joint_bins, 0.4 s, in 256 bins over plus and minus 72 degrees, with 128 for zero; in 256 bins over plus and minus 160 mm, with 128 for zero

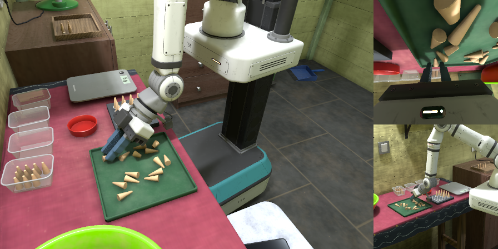R joints -32 54 119 37 -42 -6, 590 223 25, 74 -2 -68, 3 100 0, 20. Torso joints 486. Base. Camera 715 721 506, -46 -64 -62, -83 56 4

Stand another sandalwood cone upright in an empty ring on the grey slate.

128 129 128 127 128 129 23 128 128 128 128
